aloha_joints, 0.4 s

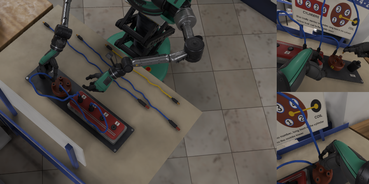R joints 121 10 -104 49 80 -50 104, 799 -2 150, 37 60 -70, 78 -61 -11, 2, tips 14 35 124, 16 59 126, 7 45 63, -10 43 56, -22 42 51. L joints 121 51 -106 94 73 -29 97, 700 119 111, 28 -75 -60, -94 -35 0, 15, tips 14 -25 124, 16 -68 125, 6 -43 74, -10 -40 66, -21 -39 59. Torso joints 153. Base. Camera 1173 629 1559, -37 -18 -91, -61 78 10
[2.117, 0.892, -1.855, 1.642, 1.273, -0.507, 1.699, 0.16, 0.014, -0.025, 0.124, 0.016, -0.068, 0.125, 0.006, -0.043, 0.074, -0.010, -0.040, 0.066, -0.021, -0.039, 0.059, 2.118, 0.171, -1.807, 0.857, 1.393, -0.876, 1.816, 0.02, 0.014, 0.035, 0.124, 0.016, 0.059, 0.126, 0.007, 0.045, 0.063, -0.010, 0.043, 0.056, -0.022, 0.042, 0.051, 0.153, 0.000, 0.000, 0.000]

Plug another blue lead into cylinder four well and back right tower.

[2.103, 0.880, -1.856, 1.620, 1.290, -0.489, 1.673, 0.16, 0.015, -0.025, 0.124, 0.015, -0.068, 0.125, 0.006, -0.044, 0.074, -0.010, -0.040, 0.065, -0.021, -0.039, 0.060, 2.140, 0.233, -1.927, 1.031, 1.183, -0.740, 2.087, 0.00, 0.017, 0.050, 0.119, 0.019, 0.044, 0.120, 0.007, 0.046, 0.062, -0.010, 0.043, 0.056, -0.021, 0.042, 0.051, 0.153, 0.000, 0.000, 0.000]
